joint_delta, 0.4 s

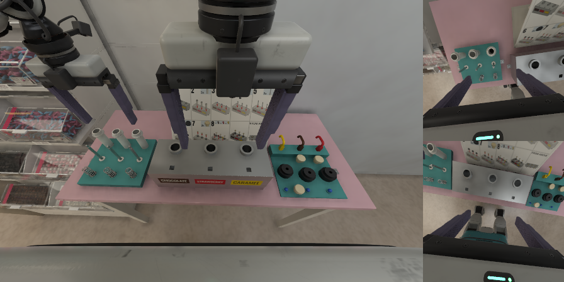R joints 119 18 -82 109 -58 96 -85, 304 -20 312, 0 0 -100, 0 -100 0, 128. L joints 102 58 -85 101 -81 103 -137, 453 301 227, 0 0 -100, -3 -100 0, 128. Torso joints 355. Base. Head 0 52. Camera 145 0 515, 61 0 -79, 0 -100 0

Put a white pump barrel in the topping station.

R457621483611462489477460 L460461456432460430461460 E500500
